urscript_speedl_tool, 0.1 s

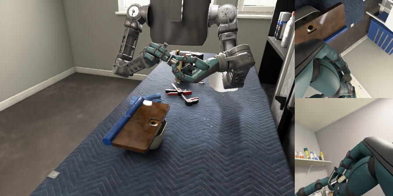R 69 204 690, 57 12 -81, -56 -66 -49, 18, tips 15 29 125, 24 62 126, 6 62 126, -10 40 66. L 99 210 660, -90 -43 5, 43 -88 20, 12, tips 16 -35 124, 24 -62 125, 7 -62 125, -10 -43 55. Camera 530, 0 46 89, 100 1 0

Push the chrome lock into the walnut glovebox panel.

speedl(in_tool([0.000, 0.000, 0.000, 0.00, 0.00, 0.00]), a=5) # right
rq_move(255) # right
set_thumb([0.006, 0.047, -0.026]) # right
set_index([-0.005, -0.028, -0.015]) # right
set_middle([0.000, -0.025, -0.017]) # right
set_ring([0.000, 0.000, 0.000]) # right
speedl(in_tool([0.000, 0.000, 0.000, 0.00, 0.00, 0.00]), a=5) # left
rq_move(254) # left
set_thumb([-0.007, 0.031, 0.011]) # left
set_index([0.005, -0.017, 0.008]) # left
set_middle([0.003, -0.013, 0.000]) # left
set_ring([0.000, 0.000, 0.000]) # left
